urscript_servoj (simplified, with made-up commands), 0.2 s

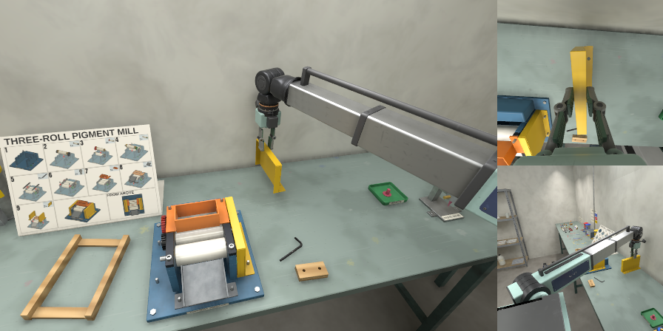R joints 64 93 202 202 0 -93 20, 428 -777 172, 0 0 -100, -99 -11 0, 22. Torso joints 715. Base. Camera 666 -21 648, -19 -79 -58, -98 22 1
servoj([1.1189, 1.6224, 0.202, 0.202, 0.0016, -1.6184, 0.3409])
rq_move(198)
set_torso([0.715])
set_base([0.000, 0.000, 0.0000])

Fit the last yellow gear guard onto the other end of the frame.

servoj([1.0534, 1.6580, 0.198, 0.198, 0.0028, -1.6548, 0.0400])
rq_move(213)
set_base([0.000, 0.000, -0.0005])
